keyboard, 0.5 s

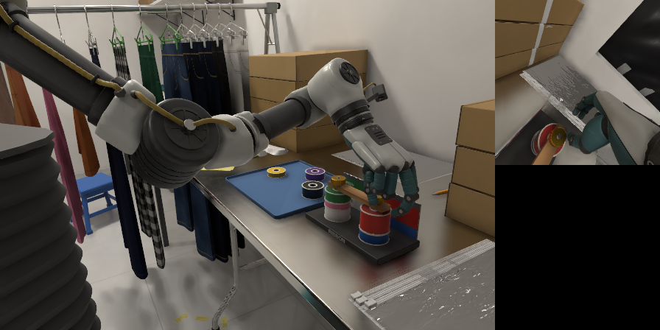R 221 273 533, 1 100 0, 56 0 -83, 33, tips 14 25 124, 24 72 126, 6 73 125, -10 40 66, -21 39 59. Base. Camera 384, -2 34 94, 100 6 0

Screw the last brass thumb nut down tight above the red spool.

> d1 f1 w34 z4 thumb 2 -2 0
